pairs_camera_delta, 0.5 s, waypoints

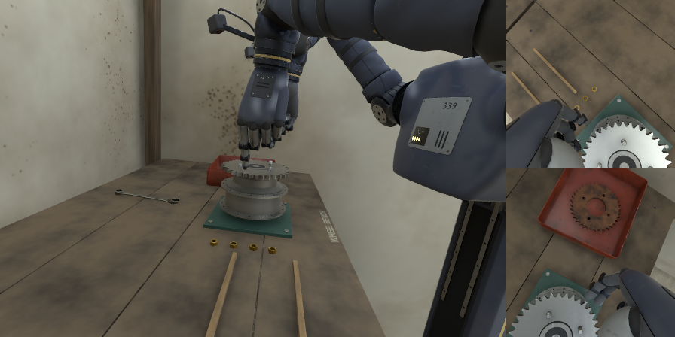R 35 -81 621, -28 87 -40, 8 44 90, 61, tips 15 9 124, 24 84 125, 6 85 125, -10 40 66, -21 39 59. L 3 -52 492, 3 58 81, 30 -78 55, 70, tips 15 12 123, 16 -101 125, 6 -43 75, -10 -40 66, -21 -39 60. Base. Camera 246, 8 -97 -23

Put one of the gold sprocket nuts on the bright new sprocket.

R: position x=-14 y=-11 z=+18 rotation rx=+4.2 ry=-6.0 rz=-0.2 grip=-1 thumb thumb_x=+0 thumb_y=+0 thumb_z=+0 index index_x=+0 index_y=+0 index_z=+0 middle middle_x=+0 middle_y=+0 middle_z=+0 ring ring_x=+0 ring_y=+0 ring_z=+0 little little_x=+0 little_y=+0 little_z=+1 | L: position x=+3 y=+3 z=-8 rotation rx=-1.7 ry=+5.3 rz=+4.0 grip=-19 thumb thumb_x=+0 thumb_y=-16 thumb_z=+0 index index_x=-1 index_y=+10 index_z=+0 middle middle_x=+0 middle_y=+0 middle_z=+0 ring ring_x=+0 ring_y=+0 ring_z=+0 little little_x=+0 little_y=+0 little_z=+0 | base forward=+0 left=+0 turn_left=+0.0
